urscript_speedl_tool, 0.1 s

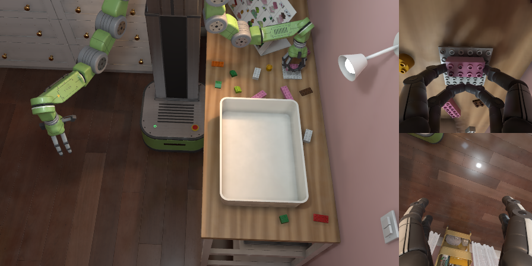R -550 1491 780, 0 100 0, 32 0 -95, 126, tips 18 -74 147, 18 74 147, -18 74 147, -18 -74 147. L 531 1616 1267, 0 98 -20, 100 0 -1, 57, tips 18 35 146, 18 -37 146, -18 -6 139, -18 6 139. Base. Camera 1648, 2 88 48, 100 -3 0

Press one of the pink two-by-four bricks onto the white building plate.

speedl(in_tool([0.000, 0.000, 0.000, 0.00, 0.00, 0.00]), a=5) # right
rq_move(0) # right
set_thumb([0.000, 0.000, 0.000]) # right
set_index([0.000, 0.000, 0.000]) # right
set_middle([0.000, 0.000, 0.000]) # right
set_ring([0.000, 0.000, 0.000]) # right
speedl(in_tool([0.010, 0.000, 0.028, 0.00, 0.00, 0.00]), a=5) # left
rq_move(170) # left
set_thumb([0.000, 0.000, 0.000]) # left
set_index([0.000, 0.000, 0.000]) # left
set_middle([0.000, 0.000, 0.000]) # left
set_ring([0.000, 0.000, 0.000]) # left
set_base([0.000, 0.000, 0.00])
